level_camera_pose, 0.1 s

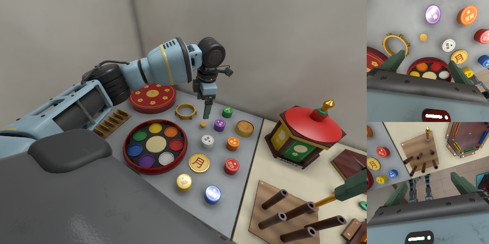R 318 259 51, 0 100 0, 83 0 -56, 110. L 78 380 458, -2 100 2, 12 2 -99, 110. Base. Head 34 46. Camera 541, 0 72 69, 100 0 0
R579565263500600500583500444110 L519595364498600502512502401110 B500500500 E500500

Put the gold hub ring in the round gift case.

L517596367498600501489501401110 E499500
